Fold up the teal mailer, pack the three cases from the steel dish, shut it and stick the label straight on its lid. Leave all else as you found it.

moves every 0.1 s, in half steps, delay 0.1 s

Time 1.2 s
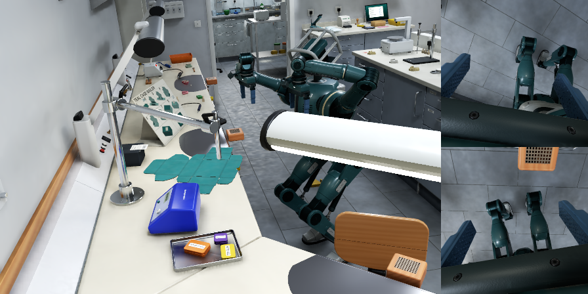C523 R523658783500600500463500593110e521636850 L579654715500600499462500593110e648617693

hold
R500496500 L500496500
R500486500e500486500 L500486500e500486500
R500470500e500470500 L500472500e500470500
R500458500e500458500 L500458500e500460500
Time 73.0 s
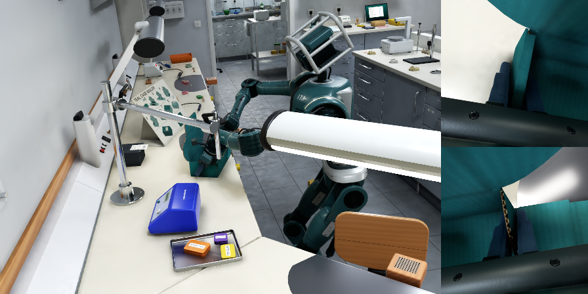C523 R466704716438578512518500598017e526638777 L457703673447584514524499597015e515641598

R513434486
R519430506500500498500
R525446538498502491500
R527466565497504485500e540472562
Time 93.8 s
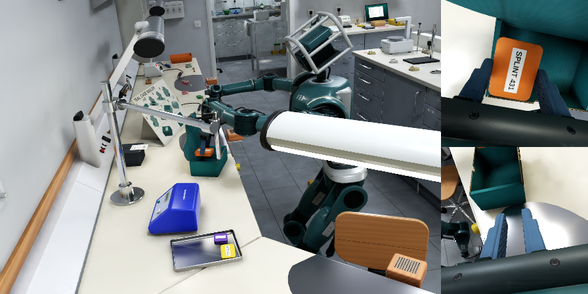C523 R473675746483553417402500520021e556642808 L467679682475597506526500596055e512626611

hold
hold
L505520515500498500500
L508544528
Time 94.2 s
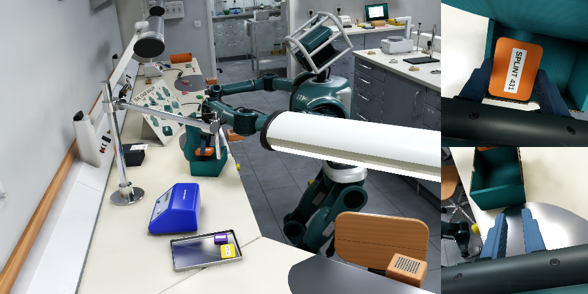C523 R473675746483553417402500520021e556642808 L467679682475597507526500596055e513626610

L507560524
L502566511
L502568502
L502562500e497528504
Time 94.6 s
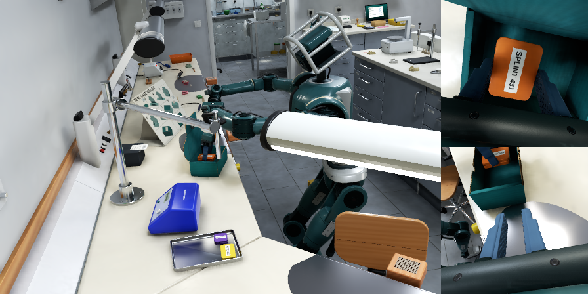C523 R473675746483553417402500520021e556642808 L468693687475597506525500597055e511634614

L500548500e497520504
L500534498e500512502
L502520498
L500504500
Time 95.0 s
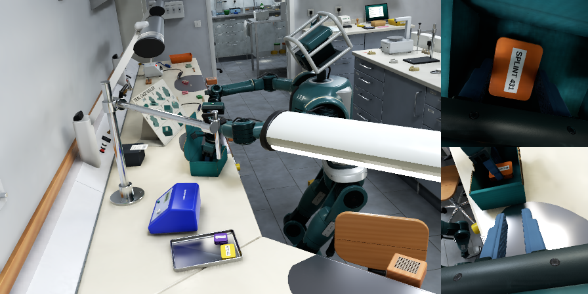C523 R473675746483553417402500520021e556642808 L468702686475597507525500597055e511637615

hold
hold
L500504500500500500514
L500504500500500502509
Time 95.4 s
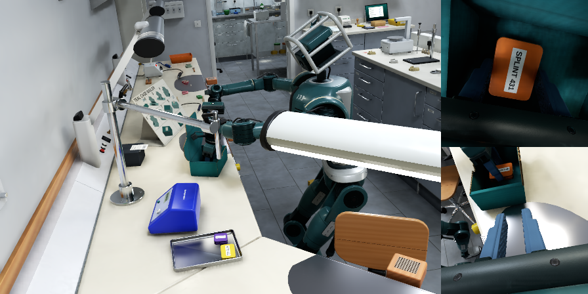C523 R473675746483553417402500520021e556642808 L468702686475597507525499597055e511637615

hold
hold
L500474500
L500430500
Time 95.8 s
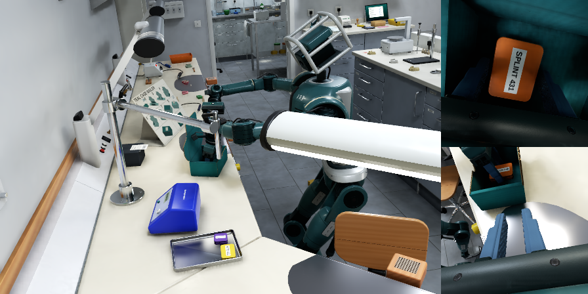C523 R473675746483553417402500520021e556642808 L468701687475596507525500597064e511636615

L498402489
L498404471500498498500
L499426445e514460452
L497458416e523472427
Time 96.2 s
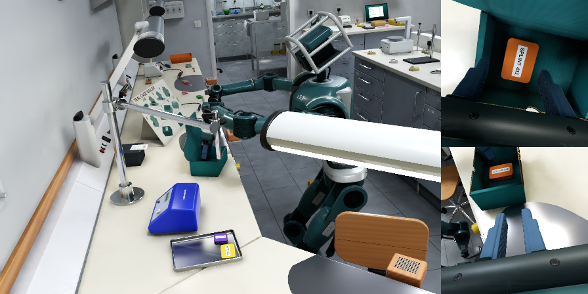C523 R473675746483553417402500520021e556642808 L468682680475597507524500597064e513627608

L501478396500502500500
L510488394500504500500
L523492399498506500500
L537498401498508498500
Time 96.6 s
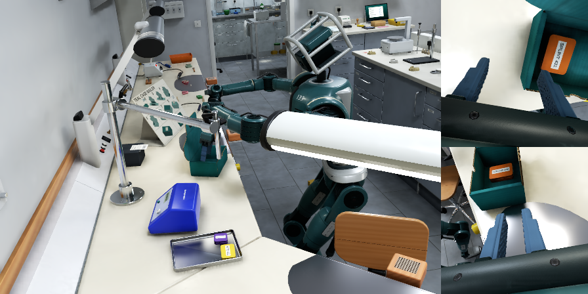C523 R473674746483553417402500520021e556643808 L470678660474596507526500596064e519626593

L547502403500512498500
L553504405500512498500e572506411
L554504405500512498500e576506422
L552502407498512498500e583512423
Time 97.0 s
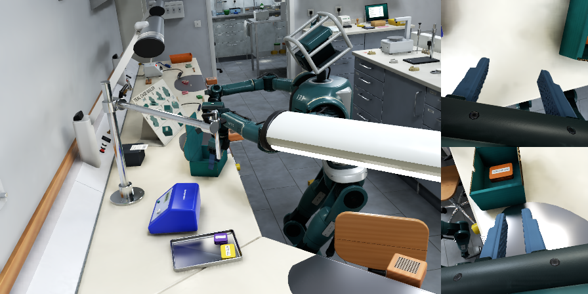C523 R473674746483553417402500520021e556642808 L481679637476596510536499593064e536628569

L550504406498514500500e588518432
L550506406500516500500e594516440
L548506406500516498500
L547508403500518498500
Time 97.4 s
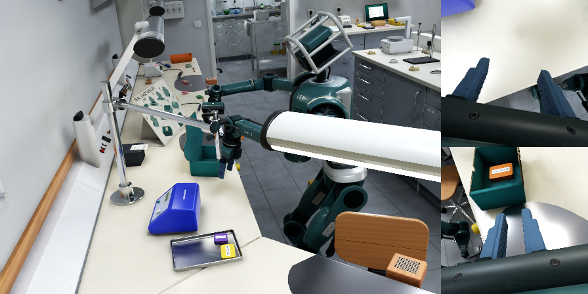C523 R473675746483553417402500520021e556642808 L491680619476596512545500589064e552631558

L545512403500522498500
L545512403500522498500
L541510402500522500500
L537510401500524500500
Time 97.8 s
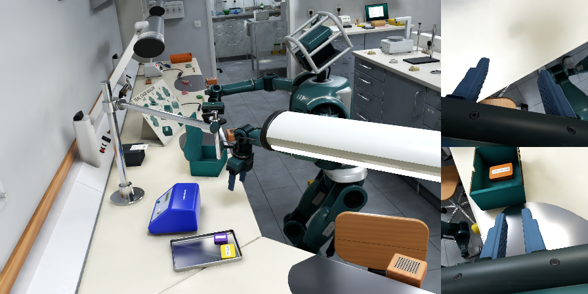C523 R473675746483553417402500520021e556642808 L502682595479596516560500580064e579636549

L529512398500528498500
L518512395498532498500
L508512395498534500500e522508503
L501512396500536500500e506506501
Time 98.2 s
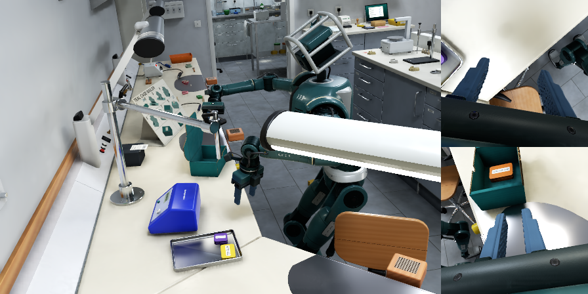C523 R473675746483553417402500520021e556643808 L506685572483597520576500564064e589637549

L491512396500536500500e485502501
L476510399500536500500
L463508404500538500500
L451506412498538500500
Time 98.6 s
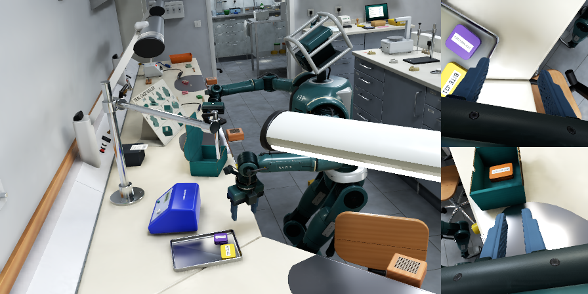C523 R473675746483553417402500520021e556643808 L502687550489596525591499541064e581637549

L443504431498536500500
L440502457498538500500
L439498479498538502500e404486531
L438496495498538502500
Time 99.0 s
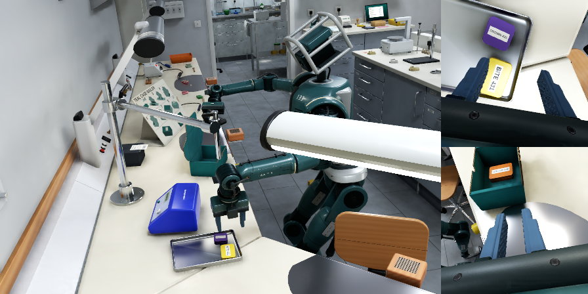C523 R473675746483553417402500520021e556643808 L490687539497596526599499514064e561634554

L451496502498530502500
L477500503
L494500501
L498500500500500500500
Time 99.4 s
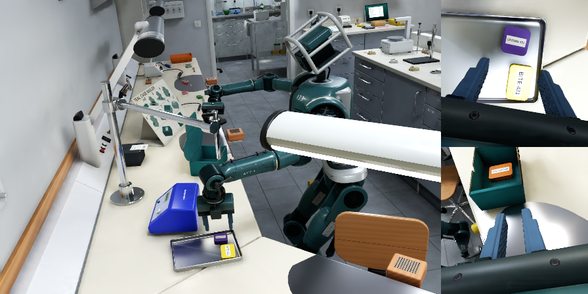C523 R473675746483553417402500520021e556643808 L484687539500597526600500501064e551634558

L498500502
hold
L500514512500500500493
L497540532
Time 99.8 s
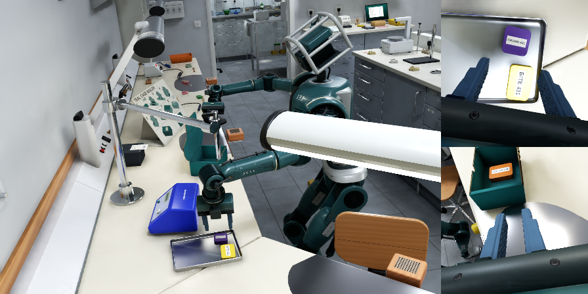C523 R473675746483553417402500520021e556643808 L483688540500597526600500501063e551634558

L496556540
L495556532
L498548518
L500540508
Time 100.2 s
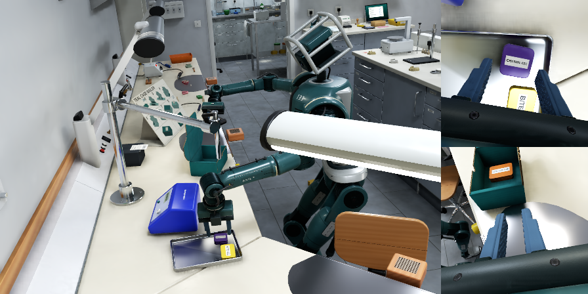C523 R473675746483553417402500520021e556643808 L482698546500597526600500501057e553637557

L500528502
L500514500
hold
hold
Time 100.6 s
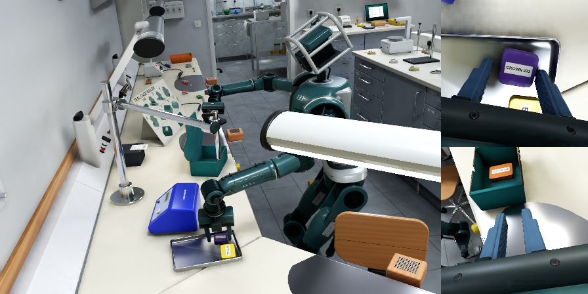C523 R473675746483553417402500520021e556643808 L482703547500597526600500501057e552639557

hold
L500500500500500500480
hold
hold
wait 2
